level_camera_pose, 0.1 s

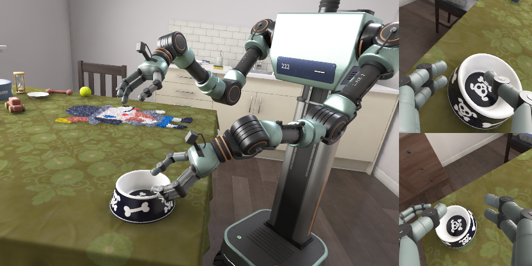R -160 157 666, -33 56 -76, -85 19 50, 51, tips 0 -35 145, 12 33 146, -12 34 146. L -62 313 516, -84 52 -13, -26 -19 95, 51, tips 0 35 145, 12 -33 146, -12 -33 146. Camera 417, 4 34 94, 99 -10 0
R460539417467556424415519550051t500500500i500500500m500500500 L484578379416552487474481595051t500500500i500500500m500500500

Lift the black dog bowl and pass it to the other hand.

R460539416468557424415519550052 L482585378416552487474481595042t500496500i500504500m500504500
